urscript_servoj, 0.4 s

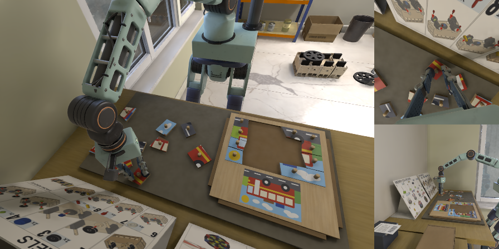R joints 17 63 14 59 -13 59 -44, 674 -115 49, 1 1 -100, 65 -76 0, 31. Torso joints 368. Base. Camera 825 151 576, -57 -25 -78, -32 94 -7
servoj([0.2990, 1.0980, 0.2415, 1.0267, -0.2331, 1.0322, -0.7727])
rq_move(198)
set_torso([0.368])
set_base([0.000, 0.000, 0.0000])

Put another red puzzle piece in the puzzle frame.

servoj([0.2985, 1.1026, 0.2404, 1.0286, -0.2340, 1.0243, -0.7721])
